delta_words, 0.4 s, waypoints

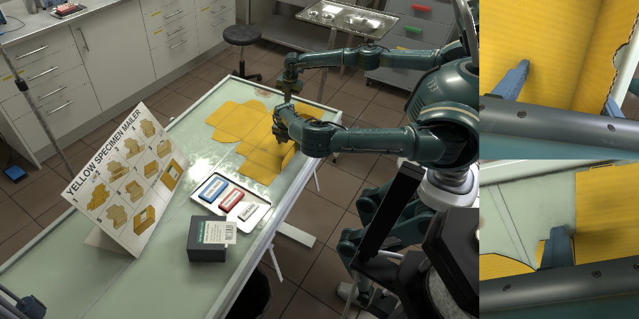R 217 883 1224, 1 100 0, 89 -1 -46, 0. L 201 889 951, 22 95 23, 85 -7 -52, 79. Base. Camera 909, 0 72 70, 100 0 0

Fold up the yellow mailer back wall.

R left 3 down 17 near 5 tipaway 0 open 1 L right 2 down 15 near 3 tipnear 2 tipright 2 open 1
